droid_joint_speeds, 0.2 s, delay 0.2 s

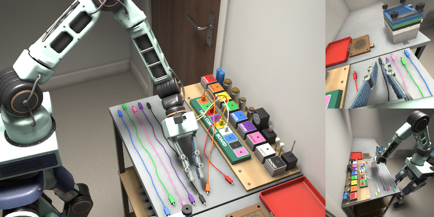R joints -17 48 -20 114 -68 42 -29, 477 -225 65, 5 -80 -60, -100 -5 -1, 17. Torso joints 397. Base. Camera 159 -909 1009, 22 71 -67, 95 -30 0

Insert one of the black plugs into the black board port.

[0.00, 0.07, -0.01, -0.02, -0.03, -0.01, 0.04, 0.88, 0.000, 0.000, 0.000, 0.00]
